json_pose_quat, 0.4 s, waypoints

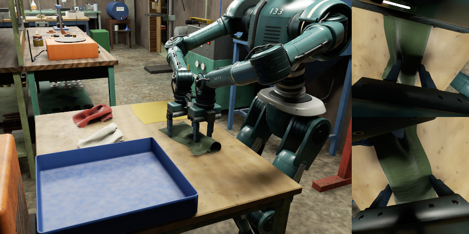R 401 -58 13, 0 -1 -100, 99 10 0, 94. L 368 46 26, 3 0 -100, -100 -9 -3, 45. Base. Camera 873 958 518, -37 -85 -37, -92 40 2
{"right": {"position": [0.401, -0.058, 0.013], "rotation": [0.003, 0.669, 0.743, -0.002], "gripper": 0.094}, "left": {"position": [0.368, 0.046, 0.026], "rotation": [0.011, -0.737, 0.676, -0.010], "gripper": 0.045}, "base": [0.000, 0.000, 0.000]}

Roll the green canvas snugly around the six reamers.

{"right": {"position": [0.401, -0.059, 0.011], "rotation": [0.001, 0.670, 0.742, -0.006]}, "left": {"position": [0.365, 0.048, 0.020], "rotation": [0.005, -0.735, 0.678, -0.004], "gripper": 0.042}}
